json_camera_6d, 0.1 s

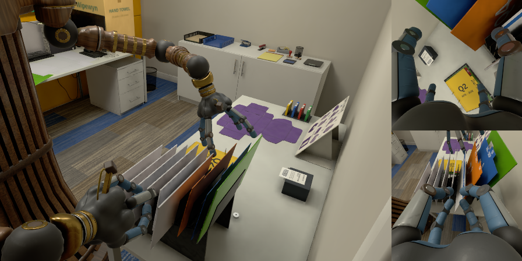R -134 171 674, 39 -3 92, 45 88 -16, 28, tips 0 -24 179, 24 0 179, 0 24 179, -24 0 179. L 117 30 1028, 39 89 23, -53 42 -74, 195, tips 0 109 179, 110 0 179, 0 -110 179, -110 0 179. Base. Camera 896, 6 -85 -53
{"right": {"position": [-0.134, 0.171, 0.674], "rotation": [0.802, -0.481, -0.355, 0.453, 0.876, -0.163], "gripper": 0.028, "thumb": [0.000, -0.024, 0.179], "index": [0.024, 0.000, 0.179], "middle": [0.000, 0.024, 0.179], "ring": [-0.024, 0.000, 0.179]}, "left": {"position": [0.117, 0.030, 1.028], "rotation": [0.751, -0.169, -0.638, -0.531, 0.420, -0.736], "gripper": 0.195, "thumb": [0.000, 0.109, 0.179], "index": [0.110, 0.000, 0.179], "middle": [0.000, -0.110, 0.179], "ring": [-0.110, 0.000, 0.179]}, "base": [0.000, 0.000, 0.000]}

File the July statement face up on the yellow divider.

{"right": {"position": [-0.131, 0.209, 0.676], "rotation": [0.801, -0.500, -0.328, 0.466, 0.866, -0.181], "gripper": 0.028, "thumb": [0.000, -0.024, 0.179], "index": [0.024, 0.000, 0.178], "middle": [0.000, 0.024, 0.179], "ring": [-0.025, 0.000, 0.179]}, "left": {"position": [0.117, 0.030, 1.028], "rotation": [0.752, -0.169, -0.637, -0.531, 0.419, -0.737], "gripper": 0.195, "thumb": [0.000, 0.110, 0.179], "index": [0.110, 0.000, 0.179], "middle": [0.000, -0.110, 0.179], "ring": [-0.110, 0.000, 0.179]}, "base": [0.000, 0.000, 0.000]}
